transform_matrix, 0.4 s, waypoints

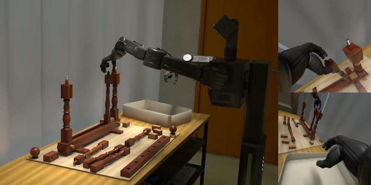R 494 -359 274, -1 40 -92, 77 59 25, 45, tips 13 11 105, 20 68 106, 5 68 106, -8 34 56, -18 33 50. L 704 124 371, 10 -12 -99, -99 -1 -10, 37, tips 13 -14 105, 20 -63 106, 5 -63 105, -9 -35 47, -19 -35 43. Base. Camera -299 1967 658, 39 -90 -19, -91 -41 4
right matrix: -0.639 0.769 -0.012 0.494 0.702 0.590 0.398 -0.359 0.313 0.246 -0.917 0.274; gripper: 0.045; thumb: 0.013 0.011 0.105; index: 0.020 0.068 0.106; middle: 0.005 0.068 0.106; ring: -0.008 0.034 0.056; little: -0.018 0.033 0.050
left matrix: 0.002 -0.995 0.100 0.704 -0.993 -0.014 -0.120 0.124 0.121 -0.099 -0.988 0.371; gripper: 0.037; thumb: 0.013 -0.014 0.105; index: 0.020 -0.063 0.106; middle: 0.005 -0.063 0.105; ring: -0.009 -0.035 0.047; little: -0.019 -0.035 0.043
base: 0.000 0.000 0.000

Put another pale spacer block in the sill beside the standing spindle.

right matrix: -0.639 0.769 -0.012 0.493 0.703 0.590 0.397 -0.359 0.313 0.245 -0.918 0.274; ring: -0.008 0.034 0.055
left matrix: -0.011 -0.980 0.199 0.630 -0.993 -0.014 -0.120 0.119 0.121 -0.199 -0.973 0.394; gripper: 0.054; thumb: 0.013 -0.006 0.105; index: 0.020 -0.072 0.105; middle: 0.005 -0.072 0.105; ring: -0.009 -0.034 0.052; little: -0.017 -0.033 0.047
